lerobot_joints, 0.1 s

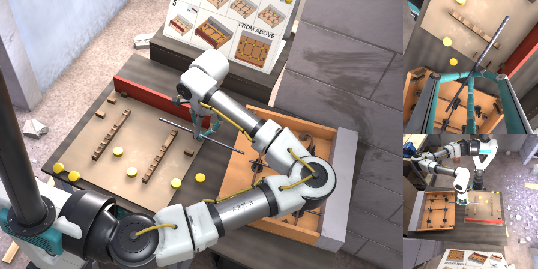R joints 103 53 -88 125 98 -94 73, 508 -181 139, 0 1 -100, 100 0 0, 0, tips 0 -9 199, 5 2 199, -5 2 199. Torso joints 281. Base. Camera -237 -400 1243, 55 16 -82, 37 -93 6
{"j1.pos": 103.2, "j2.pos": 52.5, "j3.pos": -88.3, "j4.pos": 125.0, "j5.pos": 98.3, "j6.pos": -93.6, "j7.pos": 72.9, "grip.pos": 0, "thumb_x.pos": 0.0, "thumb_y.pos": -9.4, "thumb_z.pos": 198.7, "index_x.pos": 4.7, "index_y.pos": 2.3, "index_z.pos": 198.9, "middle_x.pos": -4.6, "middle_y.pos": 2.4, "middle_z.pos": 199.0, "t1.pos": 280.8, "forward.pos": 0.0, "left.pos": 0.0, "turn_left.pos": 0.0}

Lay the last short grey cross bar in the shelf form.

{"j1.pos": 102.5, "j2.pos": 56.2, "j3.pos": -88.4, "j4.pos": 116.7, "j5.pos": 96.7, "j6.pos": -95.3, "j7.pos": 59.9, "grip.pos": 0, "thumb_x.pos": 0.0, "thumb_y.pos": -4.5, "thumb_z.pos": 197.1, "index_x.pos": -1.4, "index_y.pos": -1.1, "index_z.pos": 196.3, "middle_x.pos": 1.5, "middle_y.pos": -1.1, "middle_z.pos": 196.4, "t1.pos": 281.0, "forward.pos": 0.1, "left.pos": 0.0, "turn_left.pos": 0.0}
